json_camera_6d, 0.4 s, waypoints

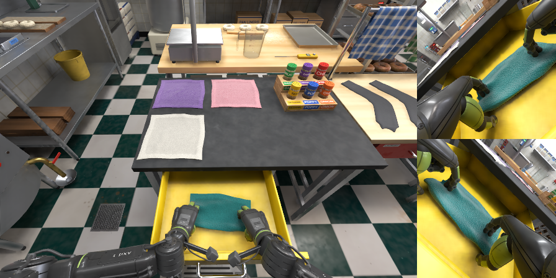R 130 315 639, -1 57 82, -18 -81 56, 50, tips 15 14 124, 23 80 125, 6 79 125, -10 40 66, -21 39 59. L -59 301 648, 1 53 85, -17 84 -52, 52, tips 15 -13 124, 23 -81 125, 6 -80 126, -10 -40 66, -22 -39 59. Base. Head 0 50. Camera 1410, 0 -64 -76
{"right": {"position": [0.130, 0.315, 0.639], "rotation": [-0.983, 0.142, -0.112, -0.181, -0.811, 0.556], "gripper": 0.050, "thumb": [0.015, 0.014, 0.124], "index": [0.023, 0.080, 0.125], "middle": [0.006, 0.079, 0.125], "ring": [-0.010, 0.040, 0.066], "little": [-0.021, 0.039, 0.059]}, "left": {"position": [-0.059, 0.301, 0.648], "rotation": [0.986, 0.137, -0.098, -0.168, 0.839, -0.517], "gripper": 0.052, "thumb": [0.015, -0.013, 0.124], "index": [0.023, -0.081, 0.125], "middle": [0.006, -0.080, 0.126], "ring": [-0.010, -0.040, 0.066], "little": [-0.022, -0.039, 0.059]}, "base": [0.000, 0.000, 0.000], "head": [0.000, 0.871]}

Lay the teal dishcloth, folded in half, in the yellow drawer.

{"right": {"position": [0.131, 0.316, 0.640], "rotation": [-0.983, 0.141, -0.113, -0.181, -0.808, 0.561], "gripper": 0.037, "thumb": [0.016, 0.026, 0.123], "index": [0.023, 0.074, 0.125], "middle": [0.006, 0.074, 0.124], "ring": [-0.010, 0.040, 0.063], "little": [-0.021, 0.039, 0.057]}, "left": {"position": [-0.059, 0.302, 0.650], "rotation": [0.986, 0.137, -0.096, -0.167, 0.839, -0.517], "gripper": 0.038, "thumb": [0.016, -0.025, 0.123], "index": [0.023, -0.076, 0.125], "middle": [0.006, -0.074, 0.124], "ring": [-0.010, -0.040, 0.063], "little": [-0.021, -0.040, 0.058]}, "base": [0.000, 0.000, 0.000], "head": [0.000, 0.871]}
